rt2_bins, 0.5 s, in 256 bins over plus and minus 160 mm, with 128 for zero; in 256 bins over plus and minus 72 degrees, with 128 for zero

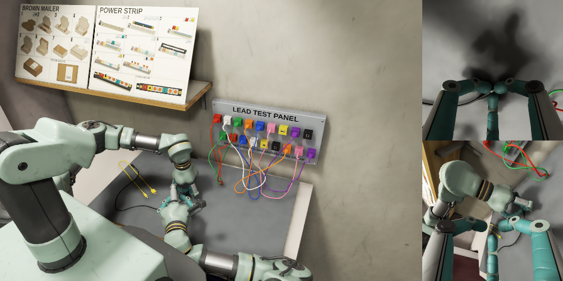R 413 155 145, 74 67 -9, -7 -6 -100, 22, tips 0 -19 133, 17 9 132, -16 10 133. L 540 212 17, 12 2 -99, 98 17 12, 8, tips 0 12 132, 10 -5 132, -11 -6 131. Base. Camera -52 -350 799, 66 50 -56, 57 -82 -6

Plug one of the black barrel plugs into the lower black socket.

0 128 128 128 128 128 128 215 128 128 128 128 128 128 128 128 128 84 121 168 127 132 150 255 128 128 128 128 128 128 128 128 128 128 128 128
